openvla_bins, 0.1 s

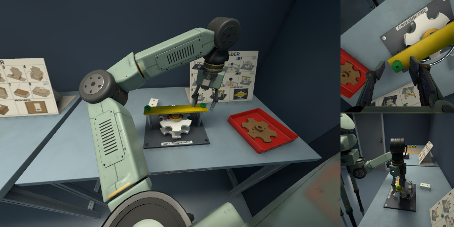R 141 -41 480, 0 73 68, -89 -31 33, 60. Base. Head -25 43. Camera 461, 0 -73 -69

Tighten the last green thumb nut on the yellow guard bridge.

128 124 124 129 127 127 128 128 128 128 128 128
